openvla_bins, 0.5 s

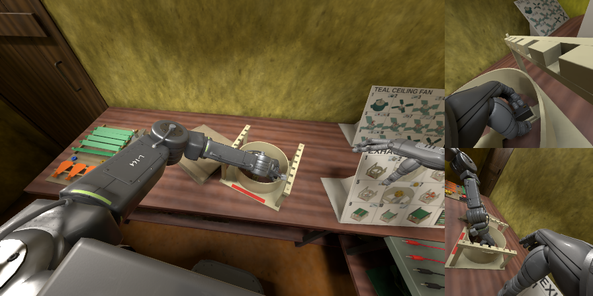R 388 44 404, -25 50 83, -45 -82 35, 81, tips 13 -10 103, 18 89 104, 3 90 105, -11 90 102, -24 88 86. L 224 117 678, 26 72 65, -48 68 -56, 29, tips 13 -19 104, 19 -60 105, 6 -60 105, -8 -35 51, -18 -33 46. Base. Head 14 49. Camera 1417, 0 -66 -75

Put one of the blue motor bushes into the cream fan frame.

128 128 128 128 128 128 255 128 128 128 128 128 128 128 128 128 128 128 128 128 128 128 125 114 112 128 128 128 90 127 127 128 128 128 128 128 128 128 128 128 128 129 129 131 128 128 128 128 128
